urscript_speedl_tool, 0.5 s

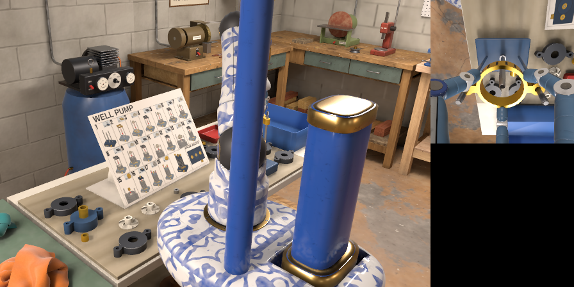R 162 507 1445, 1 100 -1, -32 1 95, 68, tips 0 -42 146, 36 20 146, -37 21 146. Base. Camera 737, 2 40 92, 100 -4 0

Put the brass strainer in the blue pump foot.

speedl(in_tool([0.000, 0.001, 0.162, 0.00, 0.00, 0.00]), a=5)
rq_move(160)
set_thumb([0.000, 0.000, 0.000])
set_index([0.000, 0.000, 0.000])
set_middle([0.000, 0.000, 0.000])
set_base([0.000, 0.000, 0.000])
